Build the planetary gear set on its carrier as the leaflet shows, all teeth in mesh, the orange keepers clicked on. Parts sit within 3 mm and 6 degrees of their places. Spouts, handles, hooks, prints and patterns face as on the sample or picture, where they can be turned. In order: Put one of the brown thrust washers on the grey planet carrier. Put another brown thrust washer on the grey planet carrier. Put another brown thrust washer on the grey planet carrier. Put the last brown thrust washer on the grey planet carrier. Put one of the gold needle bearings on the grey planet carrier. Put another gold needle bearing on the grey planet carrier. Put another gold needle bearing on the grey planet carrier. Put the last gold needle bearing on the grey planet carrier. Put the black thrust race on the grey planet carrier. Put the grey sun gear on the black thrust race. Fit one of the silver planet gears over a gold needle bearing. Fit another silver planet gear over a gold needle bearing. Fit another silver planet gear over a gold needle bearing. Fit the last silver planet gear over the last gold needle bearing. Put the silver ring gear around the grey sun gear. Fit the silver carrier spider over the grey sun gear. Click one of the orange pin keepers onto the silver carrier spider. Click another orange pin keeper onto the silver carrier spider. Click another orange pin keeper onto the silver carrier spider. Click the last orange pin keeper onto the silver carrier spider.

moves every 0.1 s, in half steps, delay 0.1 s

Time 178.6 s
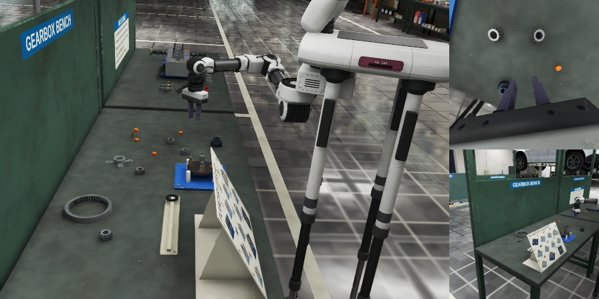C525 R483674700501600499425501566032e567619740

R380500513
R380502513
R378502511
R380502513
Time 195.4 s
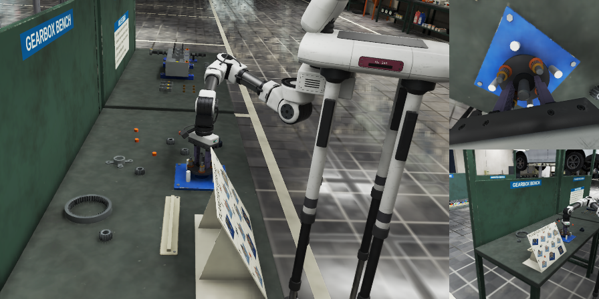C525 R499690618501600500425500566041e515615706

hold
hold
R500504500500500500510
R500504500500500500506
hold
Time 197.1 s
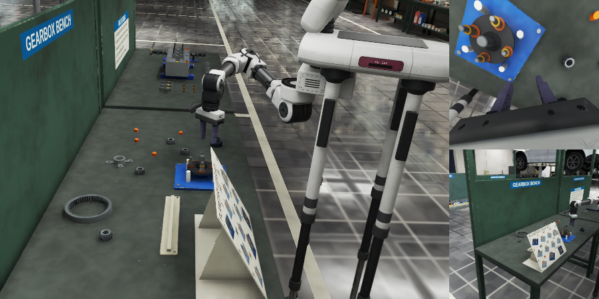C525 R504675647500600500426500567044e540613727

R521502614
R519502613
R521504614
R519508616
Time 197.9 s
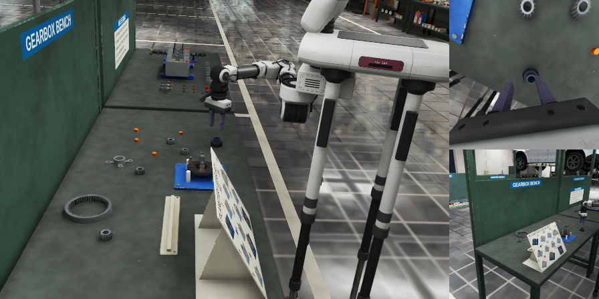C525 R511680691500600499426501567044e584625743

R504536525
R499526506
R500516500
R500508500
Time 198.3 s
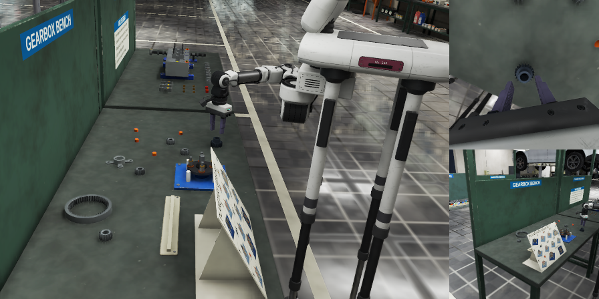C525 R512686696501600499426501567044e589629744

R500504500
hold
hold
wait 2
R501518502
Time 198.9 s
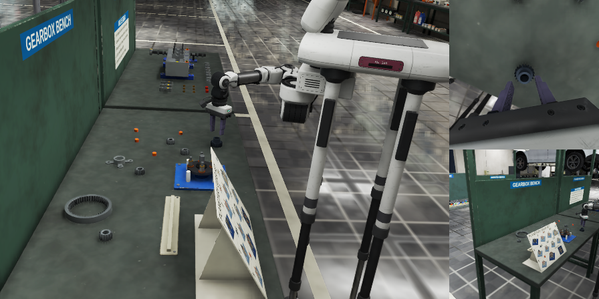C525 R512687696500600499426501567044e589630744

R502538503
R504546502
R503538500
R500526500
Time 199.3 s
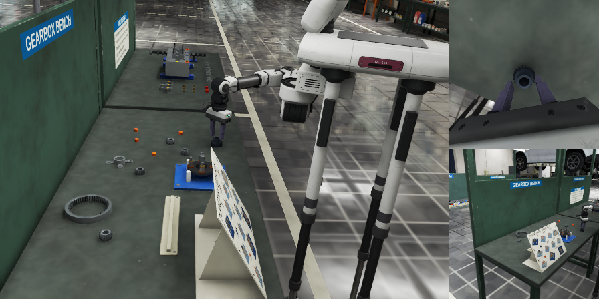C525 R513694697501600499426501567044e589633744

R500516500
hold
R500502500
hold
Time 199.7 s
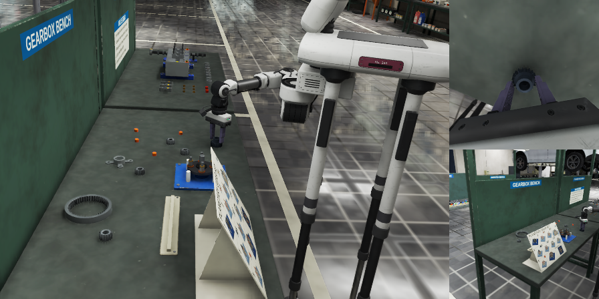C525 R513697697500600500426501567044e589634744

R500500500500500500479
hold
hold
R500502500
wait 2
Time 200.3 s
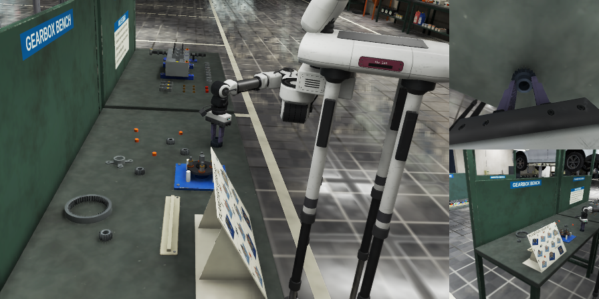C525 R513697697500600500426501567031e589634744

hold
R500502500500500500492
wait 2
R500480500
R499456498
R497422492e492466496
R497400480e484456495
R492398453500504500500
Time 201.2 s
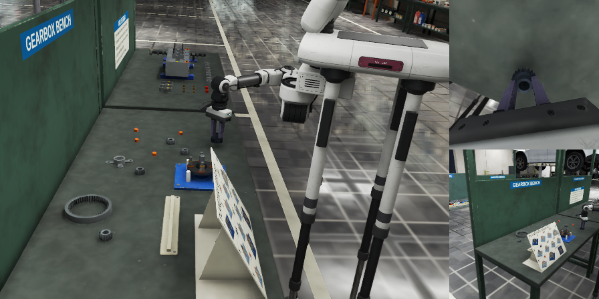C525 R513689696501600499426501567031e589631744

R487414430
R483438408500504500500
R481458394500504500500
R479476386500506500500
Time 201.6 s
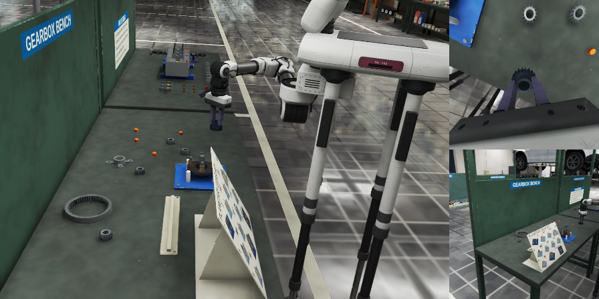C525 R510672684501600500427500569031e579620742

R478486384500506500500
R478494384
R480496383498504501500
R480498383498506501500e382490443
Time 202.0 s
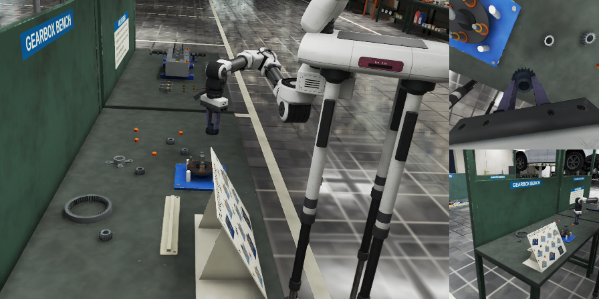C525 R506668661501600501430500571031e557611735

R480498383e378508437
R478500384500504500500e384502425
R479500386500504500500
R482498396500504500500e415492419
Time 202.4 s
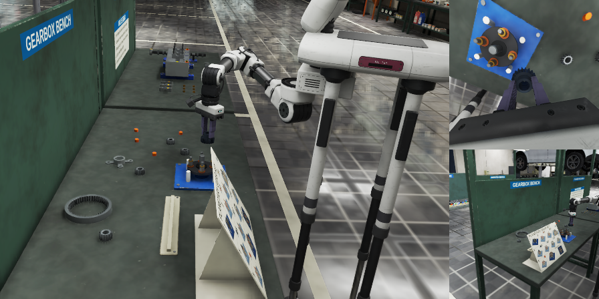C525 R502669638501600501432500573031e533610722

R484498412498504501500e424520432
R488504441e446530455
R493508468e471518474
R498508487e489506488
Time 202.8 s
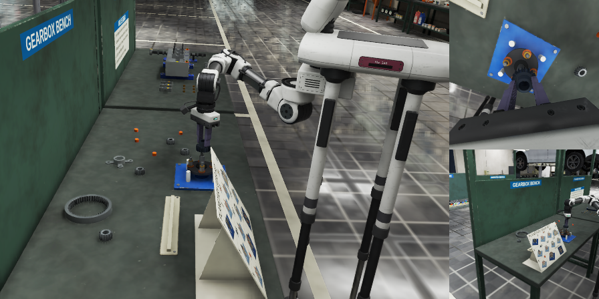C525 R499669620501600501434500575031e518611708

R499504496e496502495
R500504500
hold
hold
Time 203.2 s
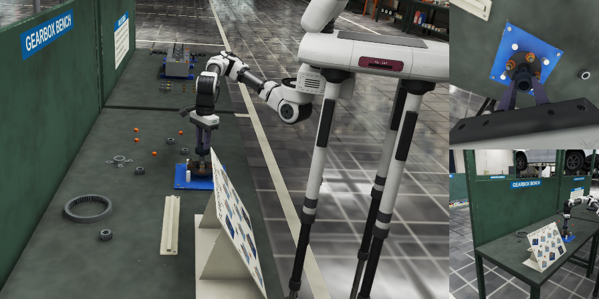C525 R499671618500600500434500575031e517612707

hold
hold
R502502499
R502506499
R502512499
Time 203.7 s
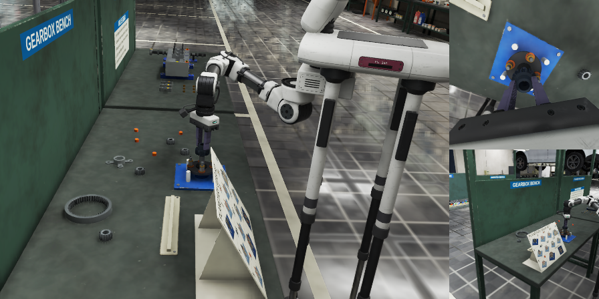C525 R499671618500600500434500575031e517613707

R502516499
R502528499
R501540502
R501544502
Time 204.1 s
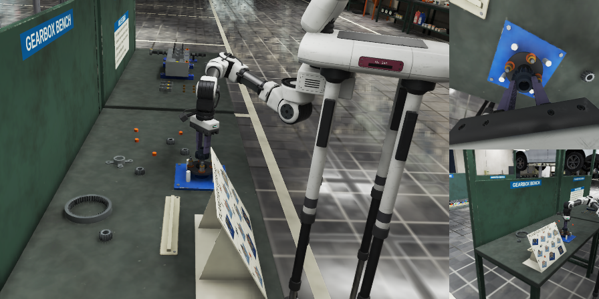C525 R499676618500600501434500575031e516614707

R501538502
R502524499
R502514499
hold
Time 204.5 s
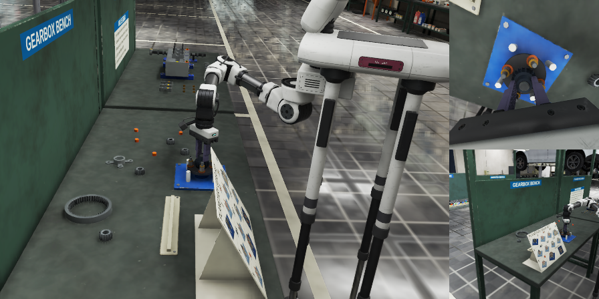C525 R499683618500600500434500575031e515618707

R501500502
hold
hold
R503502500500500500510
R503502500500500500506
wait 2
R500500500
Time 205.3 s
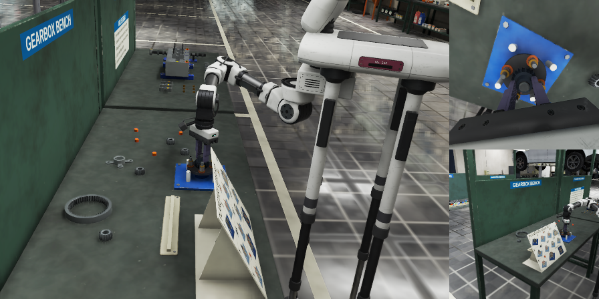C525 R499683618500600500434500575035e515618707

hold
R498488501
R498468504
R490458527500504500500
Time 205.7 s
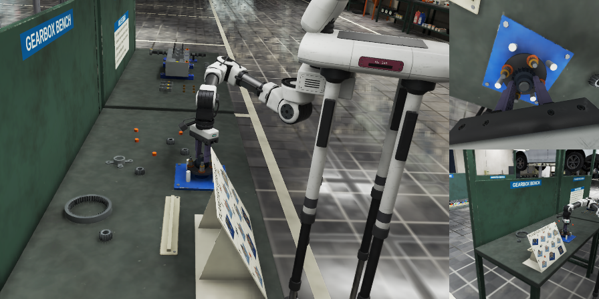C525 R499683618500600500434500575037e515618707

R475462566500512500500
R461476599500520500515
R455488614502524499500
R456498615502526499500
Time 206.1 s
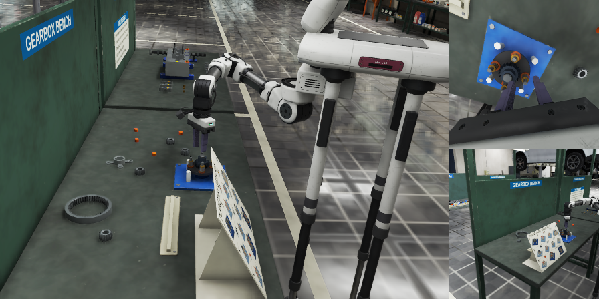C525 R495676629500600500440500580037e523615715

R458504614500526500500
R458510614500526500500
R458520614500526500500
R463538600502524499500
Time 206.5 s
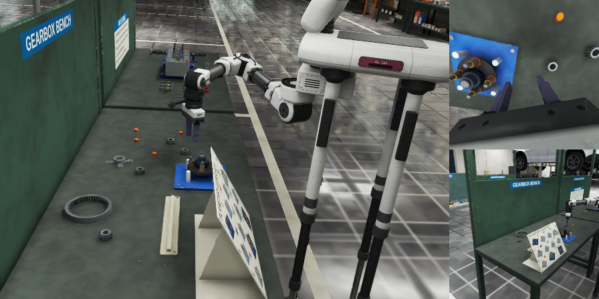C525 R486676652501600500455501589052e536617727

R470556577502520499500
R480560547501514502500
R491548522e503532508
R499530506e501522504
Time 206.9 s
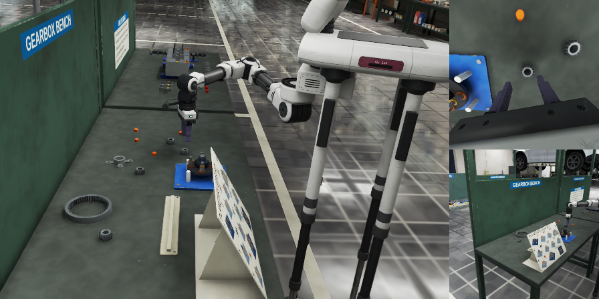C525 R480686668501600500468501595052e543622732

R500518500
R500510500
hold
hold
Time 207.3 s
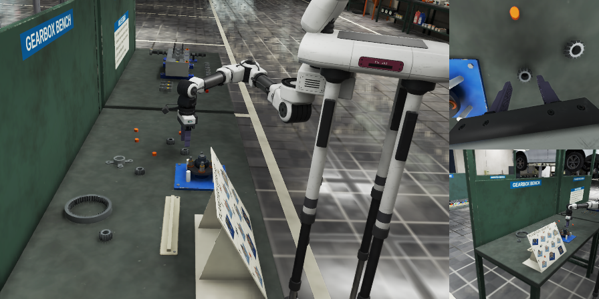C525 R480690669501600500468500595052e543626733

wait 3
R501516502500508500500
R501532502500516500500
R502548503500516500500
R500550503500512500500
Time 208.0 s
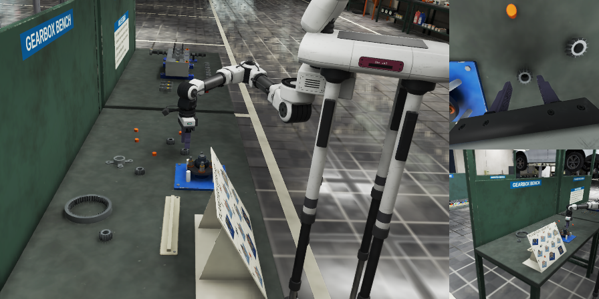C525 R480693669501600500473500596052e543627733

R501544502500508500500
R500530500
R500518500
R500510500
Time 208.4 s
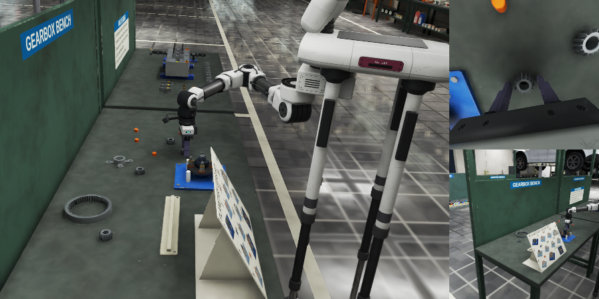C525 R480702669501600500480500598052e542631733

hold
R500504500500500500479
hold
R500506500
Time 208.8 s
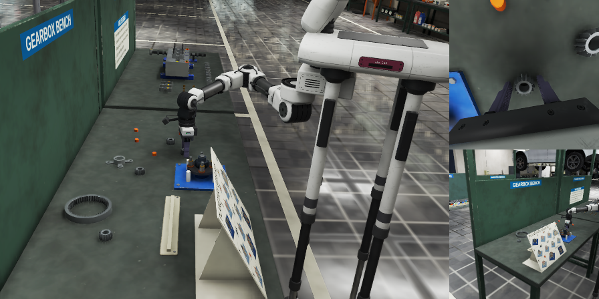C525 R480703669501600500480500598051e542631733

hold
hold
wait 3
R498484501
R500458500
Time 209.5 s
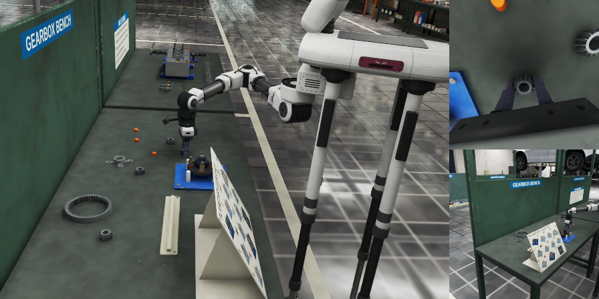C525 R480703669501600500479500598038e542631733

R500422493500498500500
R504398482
R508396457500496500500
R511410432
